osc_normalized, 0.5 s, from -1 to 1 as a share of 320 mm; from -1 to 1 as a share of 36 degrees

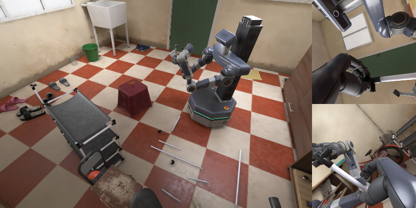R 409 -86 696, -56 83 -1, 81 56 17, 36, tips 15 21 124, 24 72 125, 7 73 125, -10 40 66, -22 39 60. L 386 -67 824, 7 -99 -15, 95 11 -30, 3, tips 16 -34 125, 25 -58 126, 5 -46 122, -10 -44 56, -22 -42 51. Base. Camera 859 1273 1392, -11 -73 -67, -99 14 1

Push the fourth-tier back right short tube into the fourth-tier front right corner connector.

[-0.021, 0.038, 0.000, 0.173, 0.098, 0.036, 0.25, 0.000, 0.000, 0.000, 0.000, 0.000, 0.000, 0.000, 0.000, 0.000, 0.000, 0.000, 0.000, 0.000, 0.000, 0.000, 0.000, 0.000, 0.000, 0.000, 0.000, 0.000, 1.00, 0.000, 0.000, 0.000, 0.000, 0.000, 0.000, 0.000, 0.000, 0.000, 0.000, 0.000, 0.000, 0.000, 0.000, 0.000, 0.000, 0.000, 0.000]
